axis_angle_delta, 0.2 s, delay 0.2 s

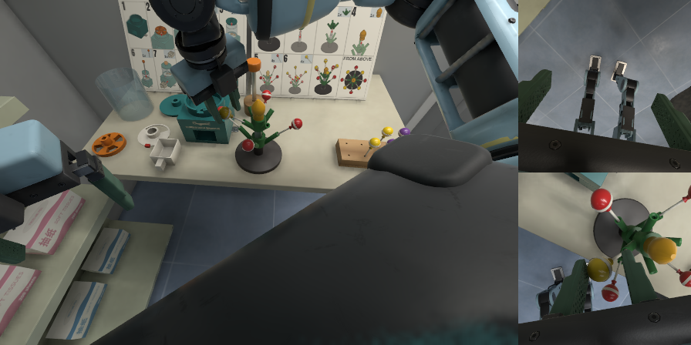R 492 -165 190, 11 -19 -98, 11 -97 20, 37. L 363 104 221, 0 0 -100, 0 -100 0, 110. Base. Camera 169 -39 455, 48 -31 -82, -54 -84 0

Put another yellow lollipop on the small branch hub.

right position: -0.3 0.4 2.2; gripper: 3.7
left position: 0.0 0.0 0.0
base: 0.0 0.0 0.0
